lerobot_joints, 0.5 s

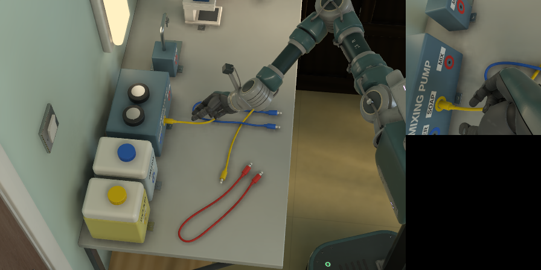R joints 38 90 -59 122 -151 60 12, 505 -423 88, 89 14 -43, -16 -80 -58, 15, tips 15 26 125, 15 68 126, 6 45 72, -10 41 65, -22 39 59. Torso joints 632. Base. Camera 651 680 1736, -8 -53 -85, -98 21 -4
{"j1.pos": 37.6, "j2.pos": 90.4, "j3.pos": -58.8, "j4.pos": 122.1, "j5.pos": -150.6, "j6.pos": 59.6, "j7.pos": 12.1, "grip.pos": 16, "thumb_x.pos": 15.2, "thumb_y.pos": 25.9, "thumb_z.pos": 124.5, "index_x.pos": 15.0, "index_y.pos": 68.1, "index_z.pos": 125.7, "middle_x.pos": 6.3, "middle_y.pos": 44.5, "middle_z.pos": 72.4, "ring_x.pos": -10.4, "ring_y.pos": 41.0, "ring_z.pos": 64.7, "little_x.pos": -21.8, "little_y.pos": 39.2, "little_z.pos": 58.6, "t1.pos": 631.6, "forward.pos": 0.0, "left.pos": 0.0, "turn_left.pos": 0.0}

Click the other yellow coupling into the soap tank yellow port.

{"j1.pos": 38.8, "j2.pos": 102.5, "j3.pos": -61.0, "j4.pos": 128.2, "j5.pos": -145.6, "j6.pos": 43.0, "j7.pos": -17.1, "grip.pos": 15, "thumb_x.pos": 15.3, "thumb_y.pos": 25.7, "thumb_z.pos": 124.8, "index_x.pos": 15.4, "index_y.pos": 68.5, "index_z.pos": 125.6, "middle_x.pos": 6.4, "middle_y.pos": 43.4, "middle_z.pos": 73.9, "ring_x.pos": -10.1, "ring_y.pos": 40.5, "ring_z.pos": 65.7, "little_x.pos": -21.2, "little_y.pos": 39.2, "little_z.pos": 59.1, "t1.pos": 633.2, "forward.pos": 0.1, "left.pos": 0.0, "turn_left.pos": 0.0}
